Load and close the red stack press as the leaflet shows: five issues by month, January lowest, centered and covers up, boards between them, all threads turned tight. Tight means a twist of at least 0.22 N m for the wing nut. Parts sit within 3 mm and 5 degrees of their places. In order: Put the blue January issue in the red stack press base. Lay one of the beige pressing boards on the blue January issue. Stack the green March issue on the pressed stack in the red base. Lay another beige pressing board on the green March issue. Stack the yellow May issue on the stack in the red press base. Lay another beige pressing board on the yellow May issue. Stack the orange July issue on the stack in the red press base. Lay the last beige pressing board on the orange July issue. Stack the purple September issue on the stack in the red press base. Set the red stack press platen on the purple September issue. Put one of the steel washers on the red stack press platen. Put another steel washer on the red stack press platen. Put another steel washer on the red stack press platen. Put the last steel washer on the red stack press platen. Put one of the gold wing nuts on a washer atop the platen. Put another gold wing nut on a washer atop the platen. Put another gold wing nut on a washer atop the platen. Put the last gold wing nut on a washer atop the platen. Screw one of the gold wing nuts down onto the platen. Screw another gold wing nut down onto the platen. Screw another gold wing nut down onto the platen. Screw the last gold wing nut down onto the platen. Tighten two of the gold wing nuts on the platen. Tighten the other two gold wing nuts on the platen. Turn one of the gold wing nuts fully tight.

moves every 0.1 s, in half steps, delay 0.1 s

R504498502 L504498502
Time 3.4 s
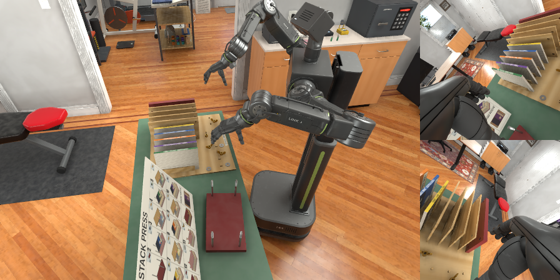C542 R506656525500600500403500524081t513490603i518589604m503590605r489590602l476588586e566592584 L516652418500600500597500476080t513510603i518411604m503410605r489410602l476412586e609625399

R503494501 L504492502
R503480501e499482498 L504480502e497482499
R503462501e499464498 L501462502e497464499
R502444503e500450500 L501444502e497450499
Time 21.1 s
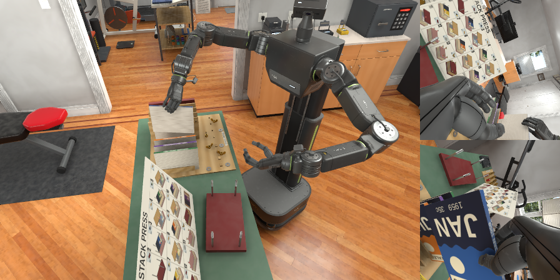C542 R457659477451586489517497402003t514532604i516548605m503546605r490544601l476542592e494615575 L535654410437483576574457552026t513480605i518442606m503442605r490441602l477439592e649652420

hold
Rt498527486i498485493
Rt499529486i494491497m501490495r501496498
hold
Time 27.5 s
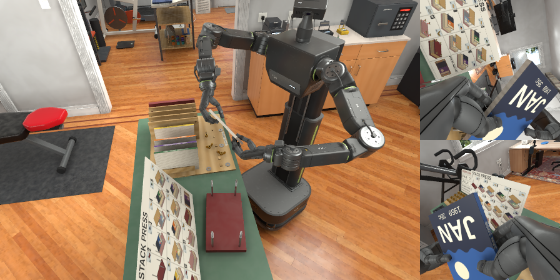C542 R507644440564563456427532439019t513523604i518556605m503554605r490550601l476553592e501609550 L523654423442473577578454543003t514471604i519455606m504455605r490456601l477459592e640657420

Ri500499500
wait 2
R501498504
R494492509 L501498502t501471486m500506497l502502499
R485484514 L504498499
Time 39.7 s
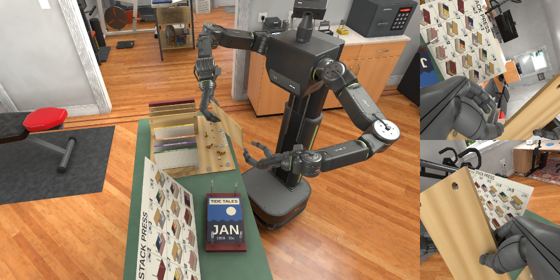C542 R508644440564565459429531437000t514533604i519547606m503545604r490543602l477544591e501608549 L535654410437483576574457552023t512479604i517443606m503443605r489442602l477440592e649650419

L486492533498494501500
L477490539
Ri500482491m501494497 L471490543t500497500i500504500m500503500r500503500l500503500
Ri501483492 L466488543t500495500i500505500m500505500r500505500l500505500
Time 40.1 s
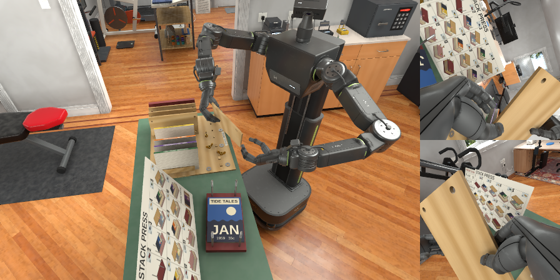C542 R508644440565564459429531437000t512534604i515547605m503546604r490543602l477544591e501609549 L532653415435483574573458554023t512479604i517443606m503443605r489442602l477440592e649649419

L466490543i500506500m500506500r500505500l500505500
Rt501527486i499481491m500495498 L474490536t500496500i500506500m500506500r500505500l500505500
L481494526t500496500i500506500m500506500r500505500l500505500
Lt500496500i500506499m500506499r500505500l500506500
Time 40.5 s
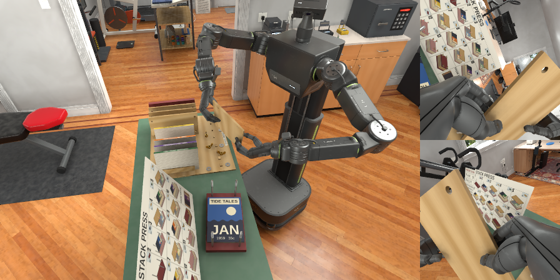C542 R508644440565564459429531437000t512533604i518546605m504546604r490544602l477544591e501609549 L526652421435483574573458554013t512474604i517449606m503448606r489448602l477446592e645649418

Ri501483492 Lt500496500i500507499m500506499r500505500l500506500
Lt500496500i500506500m500506500r500505500l500506500
Lt500499500i501500500m500503500r500506500l500506500
Lt501489496i500505497m500501499r500505500
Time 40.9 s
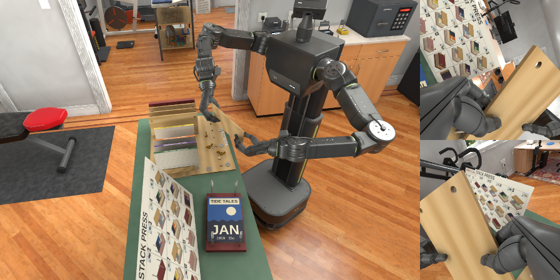C542 R508644440565564459429531436000t511534604i514547605m504546605r490544602l477544591e501609549 L525652423435483574573458554003t512471605i517454606m503455605r489454602l477453592e645649418

Lt503477490i499511494m501504497
Lt504470484i499515492m501506495r501505498
Lt504473486r501506497
Lt503473486i500517492m500508496l500502500
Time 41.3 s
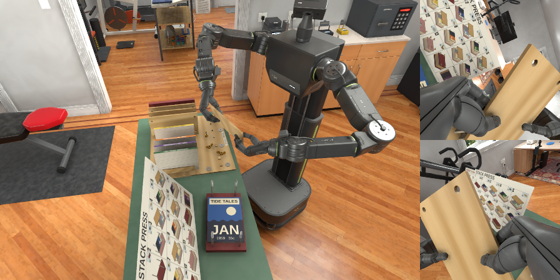C542 R508644440565564459429531436000t511534604i514547605m504546605r490543602l477544591e501609549 L525651423435483574573458554001t513468604i516454605m504455605r489457603l477457592e645649418

hold
Rt501525487m500494496r500498499 Li502518492
hold
hold
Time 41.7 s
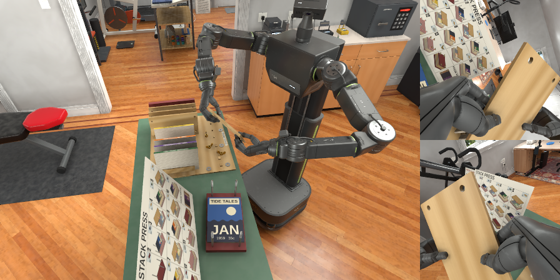C542 R508644440565564459429531437000t512534604i514548606m504546605r490543601l477544591e501609549 L525651423435483574573458554000t514468604i518454605m503456604r489459602l477459592e645649418

hold
L501498504
Ri502481491m501493497r500498499
hold
Lt500473487m501506497
Ri498479490m500495498
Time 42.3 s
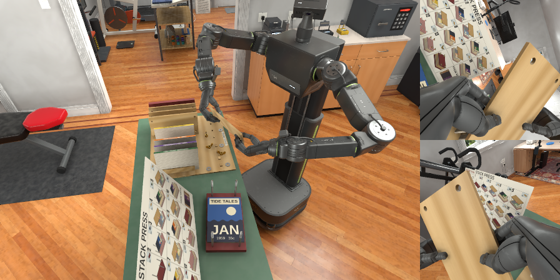C542 R508644440565564459429531437000t513534604i519548606m504546604r489543601l477544591e501609549 L525651423435483574573458554000t514468604i518455605m503456605r489458602l477459592e645649418

L499498506
hold
Rt499513495i500489496m500497499r500499500
Rt501500500i501499500m501500500r500499500
Rt501499500i501501500m500501500r500501500l500501500
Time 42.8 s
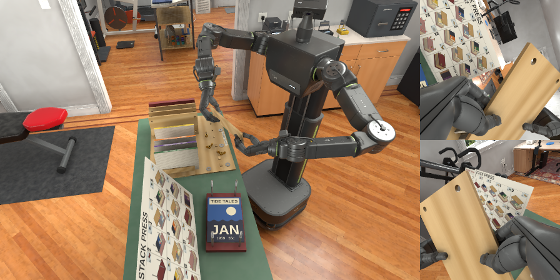C542 R508644440565564459429531437000t513534604i517548606m504546605r489543602l477544591e501609549 L525652423435483574573458554000t514468604i518455605m504456605r489458602l477459592e644649418

Rt500499500i501501500m500502500r500502500l500502500
Rt500499500i501502500m500502500r500503500l500503500
Rt500498500i501502500m500503500r500504500l500504500
Rt500492500i500506499m500507500r500509500l500508500
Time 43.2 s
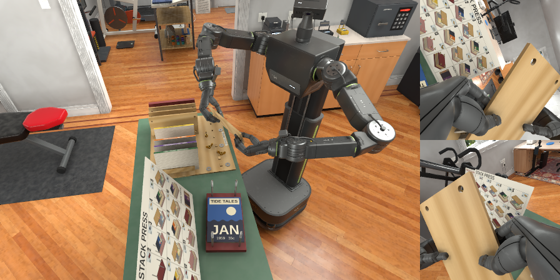C542 R508644440565564459429531437005t513531605i519551606m504548605r489545602l477545591e501609549 L525652423435483574573458554000t514468604i518455605m504456605r489458602l477459592e644649418

Rm499506500 Lt500473486i499517492
Rt499495500i499503499r500507500l500507500
Ri499500500l500505500
hold
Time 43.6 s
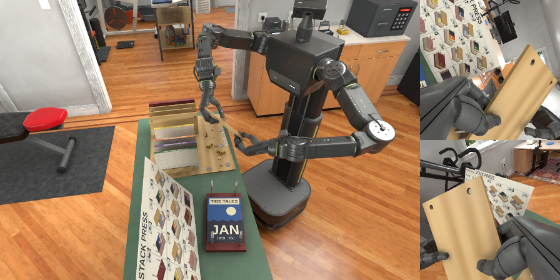C542 R508644440565564459429531436018t513525605i519556605m504554605r489553602l477553591e501609549 L525652423435483574573458554000t514468604i516454605m504456605r489460601l477459592e644649418

Lt499473486i501519491
hold
hold
R495492508 L501498502
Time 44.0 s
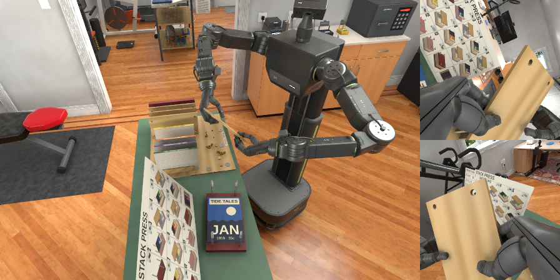C542 R508644440565564459429531437018t513524605i518555606m503554605r489555602l477556591e501609549 L525652423435483574573458554000t514468604i516454605m504456604r489460601l477459592e644649418

R487484513 L504498499
R474476519501498504500 L507502493502498499500
R462474522501494509500e499494510 L512508482505496497500
R454484521501486521500 L511522466512490490500
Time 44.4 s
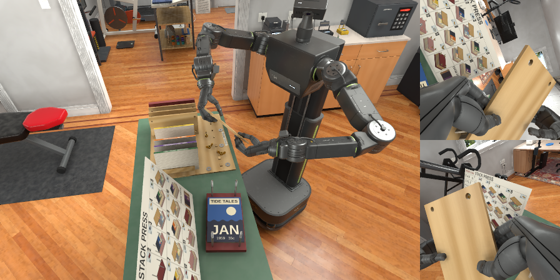C542 R506642441565565459429531436018t513524605i518555606m503554605r489555602l477557591e501609550 L525652422435483574573457554000t514468604i516454606m504456604r489460601l477459592e645649418

R446504516504474536500 L510538450522484483500
R442526509505464552500 L504550437532478476500
R439544506507456562500 L500560431539474472500t498473486r501502499
R438552504507452569500 L498564427542472470500
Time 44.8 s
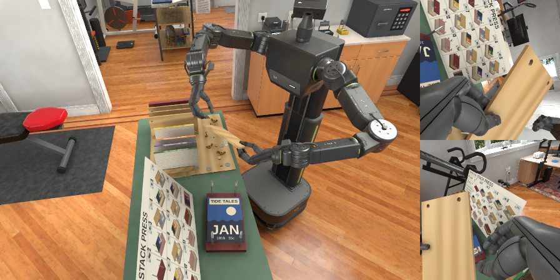C542 R497642444556577469434520428018t512524605i518555606m503554605r489555602l477557591e501609550 L527657414428481567564445554000t514468604i516454606m504456604r489460601l477459592e646649418

R438556504507448572500 L496566428542472470500
R439558506508448574500 L497564430541472471500
R441560505508448574500 L500564433537474473500
R441558505508450574500e504524481 L502564434536474474500e464490492
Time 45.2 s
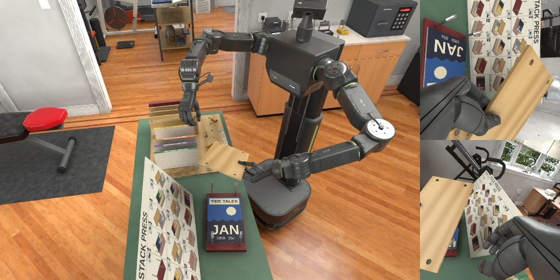C542 R485653445527595486454500411018t512524605i518555606m503555605r489555602l477557591e501614545 L525669401415481549544423546000t513468604i516454606m504456605r490459601l477459592e643647417

R441560505507448572500e503524486 L502566434534476475500
R442560507508448571500 L503564436534476475500
R442562509508450571500 L504562440532478476500
R446562509508454567500 L503552450527480480500
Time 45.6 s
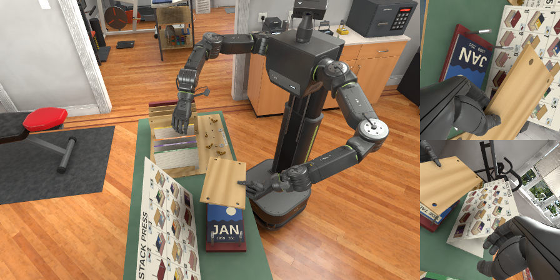C542 R473664445487599493486491401018t512524605i518555606m503555605r489555602l477557591e501618543 L525681388407485533526409533000t513468604i516454606m504456605r490459601l477459592e637646416

R453562509505460559500 L502540463521484484500
R467560507504470543500 L500524478512490490500t497474486i500519490r501502499
R481556508502482525500 L501510490
R492554505500492512500
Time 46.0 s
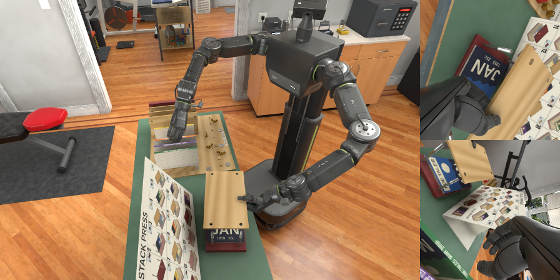C542 R463674446456589490514496401018t512524605i518555606m503555605r489555602l477557591e500624544 L525689380403491522513403521000t513468604i516454605m504456605r490459602l477459592e631647416

R501552504
R502544503 Lt498472486i499516492m499506497r500502499
R502534503
R501520504
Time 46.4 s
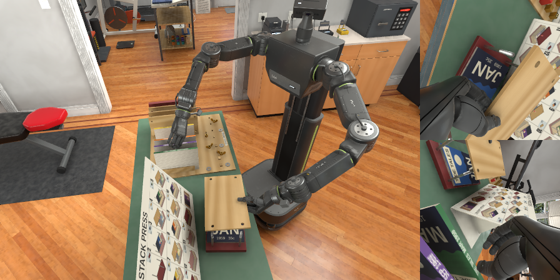C542 R462683446451587489518497402018t512524605i518555606m503555605r489555602l477557591e500629543 L525690379403492521512403521000t512469604i517456605m504456605r490458602l477459592e631647416

Li498515493m501505498r501504498
hold
R503498505
Lt500472486i499517492m500506497r500503499
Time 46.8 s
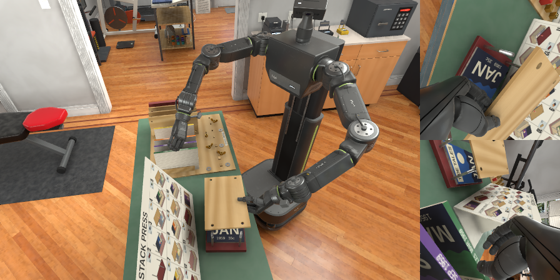C542 R462686446451587489517497402018t512524605i518555606m503555605r489555602l477557591e501631543 L525690379403492521512403521001t511469604i517455605m504456605r490457602l477459592e631647416

hold
hold
L501500502504500499500
L501506502510500501500
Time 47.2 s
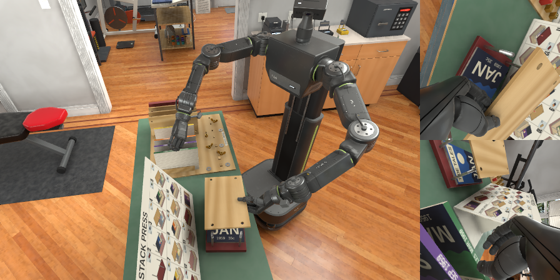C542 R462686446451587489517497402018t512524605i518555606m503555605r489555602l477557591e500631543 L525690379403492521512403521001t511469604i518456605m503456605r489457602l477459592e631647416

L501512502516500499500
L501516502520502501500
L501514502519502500500
L501512502516502502500
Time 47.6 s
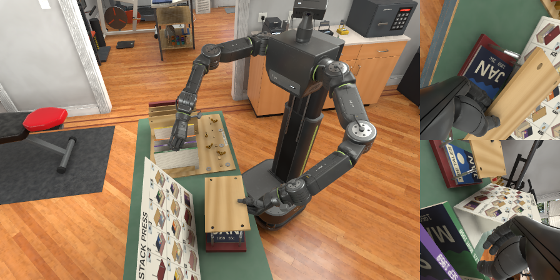C542 R462686446451587489517497402018t512524605i518555606m503555605r489555602l477557591e500631543 L525692379403491521512402513001t511469604i518456605m503456605r489457602l477459592e629649417

hold
Lt501472485i498515492m501505497r501504498
hold
hold
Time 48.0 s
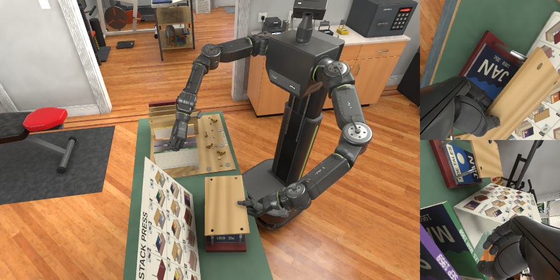C542 R462686446451587489517497402018t512524605i518555606m503555605r489555602l477557591e500631543 L525694378403489521512401506001t511469604i518456605m503456605r489457602l477459592e627650417

L502496503502500499500
L502498503504500499500
L502498503506502498500
hold
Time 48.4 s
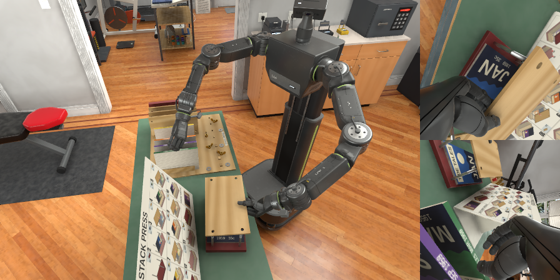C542 R462686446451587489517497402018t512524605i518555606m503555605r489555602l477557591e500631543 L526694378403490521512401505001t512469604i519455605m504456604r490457602l477459592e627650417

hold
hold
Lt502472486
hold
L501496504
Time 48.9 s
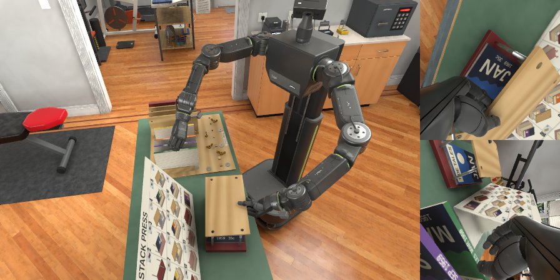C542 R462686446451587489517497402018t512524605i518555606m503555605r489555602l477557591e500631543 L526694378403490522511401503001t512469604i519455605m504456604r490457602l477459592e626650417

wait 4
L501494504
hold
hold
hold
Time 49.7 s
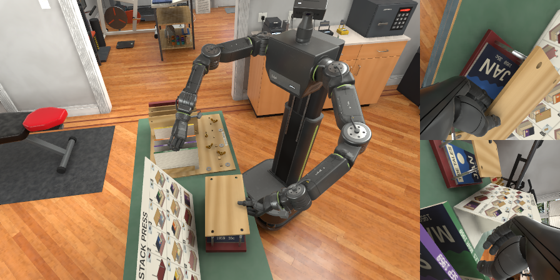C542 R462686446451587489517497402018t512524605i518555606m503555605r489555602l477557591e500631543 L526694379403490522511401503001t512469604i519455605m504456604r490457602l477459592e626650417

L502498503
L502500503501502502500
hold
L501502504
L499506506498502501500
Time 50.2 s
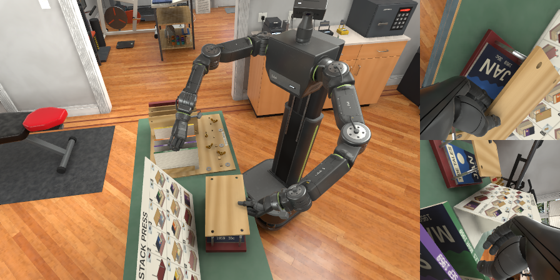C542 R462686446451587489517497402018t512524605i518555606m503555605r489555602l477557591e500631543 L526694378403489522512401502001t512469604i519455605m504456604r490457602l477459592e626651417

L502510506
L502514506
L502518503t503472485i498516492m500505498
L501516504
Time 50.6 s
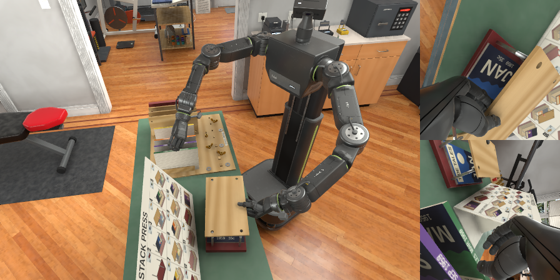C542 R462686446451587489517497402018t512524605i518555606m503555605r489555602l477557591e500631543 L526697379403489523512401502001t512469604i519455605m504456604r490457602l477459592e625652418

L501512504
hold
Lt503473486i500518491r500503499
hold
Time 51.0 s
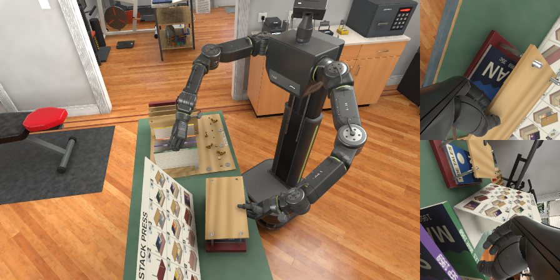C542 R462686446451587489517497402018t512524605i518555606m503555605r489555602l477557591e500631543 L526699379403489523512401503000t513468604i516455605m503455605r490458602l477459592e624653418

hold
L501494504
L499490503
L501484502
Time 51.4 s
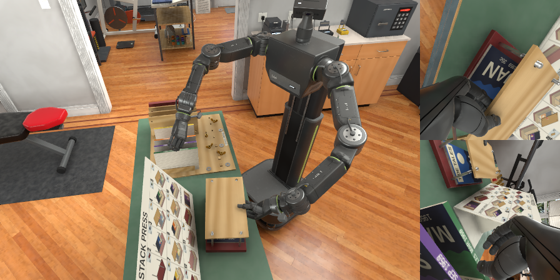C542 R462686446451587489517497402018t512524605i518555606m503555605r489555602l477557591e500631543 L526699379403489523512401503000t513468604i518455605m503455605r489457602l477459592e624653418

L501480502501498502500
L502476503
L501476504500498500500
L501478504
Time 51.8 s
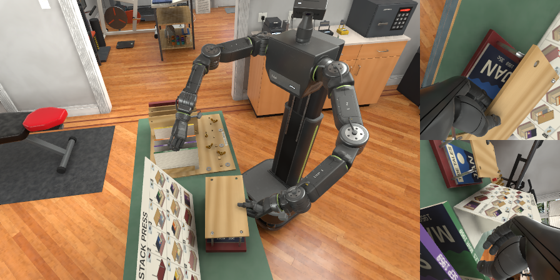C542 R462686446451587489517497402018t512524605i518555606m503555605r489555602l477557591e500631543 L526696379403489522512401502000t513468604i518455605m503456605r489457602l477459592e625652418

L499484503
hold
hold
hold
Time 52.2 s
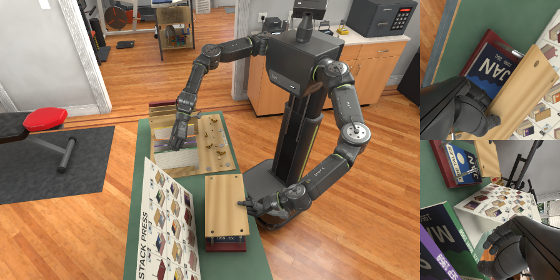C542 R462686446451587489517497402018t512524605i518555606m503555605r489555602l477557591e500631543 L525694378403489522512401502000t513468604i518455605m503456605r489457602l477459592e626651417

L502496506498500501500
L502496506496500501500
L502496506494500502500
L502496503492500503500
L502498503494500502500t501473486i498517492r501504498
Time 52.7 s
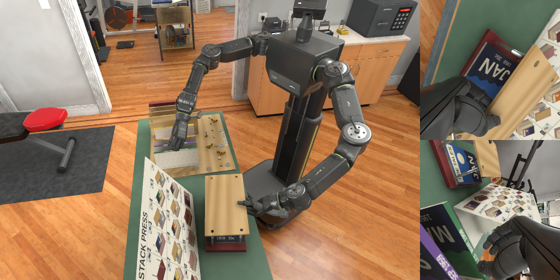C542 R462686446451587489517497402018t512524605i518555606m503555605r489555602l477557591e500631543 L525694379403489522512401504000t513468604i518455605m503456605r489457602l477459592e626651417

hold
hold
hold
hold
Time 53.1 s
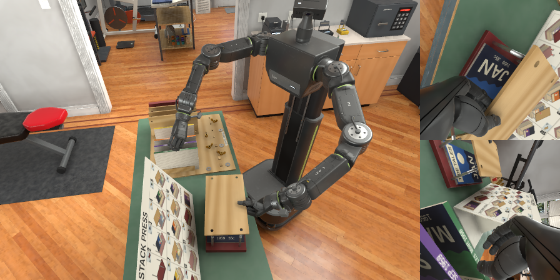C542 R462686446451587489517497402018t512524605i518555606m503555605r489555602l477557591e500631543 L526694379403489522512401507001t513468604i518455605m503456605r490458602l477459592e627651417

L501498504
L499502503
L499506503498500501500
L501514504
L501518504
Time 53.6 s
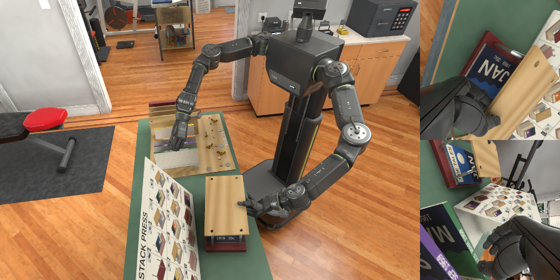C542 R462686446451587489517497402018t512524605i518555606m503555605r489555602l477557591e500631543 L525695379403489523512401507001t513468604i518455605m503456605r490458602l477459592e626651417

L501518504
L501514504
L501508504
hold
